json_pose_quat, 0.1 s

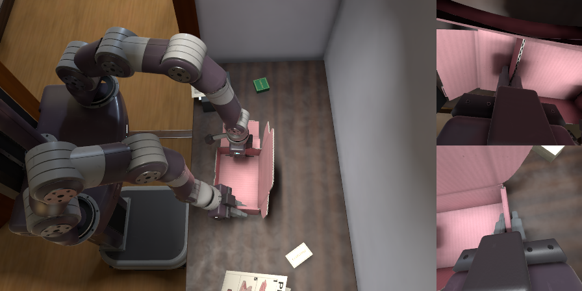R 472 -107 26, 66 -9 -75, -7 -100 6, 14. L 466 97 15, 1 0 -100, -7 -100 0, 7. Base. Camera 468 -394 1119, -6 43 -90, 100 1 -6
{"right": {"position": [0.472, -0.107, 0.026], "rotation": [0.038, 0.934, -0.021, 0.354], "gripper": 0.014}, "left": {"position": [0.466, 0.097, 0.015], "rotation": [0.001, 0.999, -0.033, 0.007], "gripper": 0.007}, "base": [0.000, 0.000, 0.000]}

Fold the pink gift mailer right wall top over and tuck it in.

{"right": {"position": [0.472, -0.108, 0.015], "rotation": [0.047, 0.929, -0.020, 0.366], "gripper": 0.010}, "left": {"position": [0.467, 0.096, 0.013], "gripper": 0.021}}
